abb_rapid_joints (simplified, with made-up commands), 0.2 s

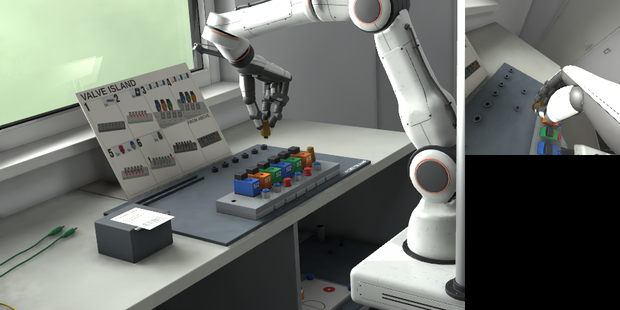R joints -1 17 87 -69 101 74, 610 -131 150, -1 -2 -100, -13 -99 2, 6, tips 22 51 177, 34 77 178, 8 81 179, -14 61 79, -31 59 72. Torso joints 403. Base. Camera -564 1422 656, 61 -74 -29, -78 -62 -8
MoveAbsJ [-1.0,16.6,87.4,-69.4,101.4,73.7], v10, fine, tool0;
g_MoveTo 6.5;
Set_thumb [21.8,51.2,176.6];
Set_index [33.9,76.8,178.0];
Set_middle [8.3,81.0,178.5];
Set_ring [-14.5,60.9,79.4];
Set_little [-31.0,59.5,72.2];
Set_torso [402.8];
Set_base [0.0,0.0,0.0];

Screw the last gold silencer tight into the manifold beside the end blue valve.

MoveAbsJ [-4.0,7.4,98.9,-64.9,86.2,69.8], v300, fine, tool0;
g_MoveTo 0.0;
Set_thumb [22.7,66.5,171.9];
Set_index [32.3,70.1,176.1];
Set_middle [8.1,72.1,174.5];
Set_ring [-14.2,60.6,79.2];
Set_little [-30.3,59.4,72.2];
Set_base [-0.1,0.1,0.0];
